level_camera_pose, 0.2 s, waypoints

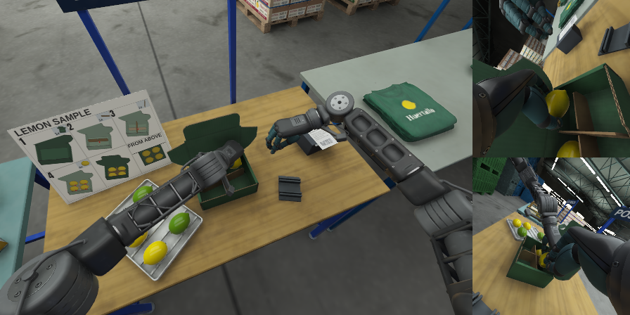R 120 551 398, -41 91 -8, -89 -42 -16, 0, tips 14 40 123, 24 47 125, 6 49 125, -10 41 61. L -20 631 409, -15 92 36, -66 18 -73, 37, tips 16 -11 124, 15 -80 125, 6 -45 62, -10 -43 56. Camera 727, 0 83 55, 100 0 0
R530638349459591492411458484000t500500500i500500500m500500500r500500500 L495658352485592536434518427037t500500500i500500500m500500500r500500500

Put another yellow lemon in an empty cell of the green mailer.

Rt500502499i500503500m500499500 L495663353482591538434518427022t500485499i501513498m500500501
